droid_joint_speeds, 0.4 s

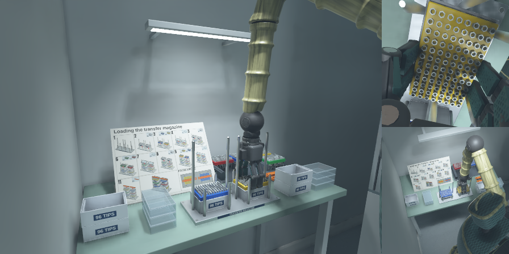R joints 132 8 -8 127 -5 -5 -71, 547 -322 73, 0 -1 -100, -91 42 0, 73. Torso joints 767. Base. Camera 216 389 423, 65 -74 -18, -75 -66 0

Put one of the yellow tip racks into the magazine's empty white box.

[-0.01, 0.00, 0.00, 0.00, 0.00, 0.01, 0.00, 0.22, -0.001, 0.000, 0.000, 0.000]
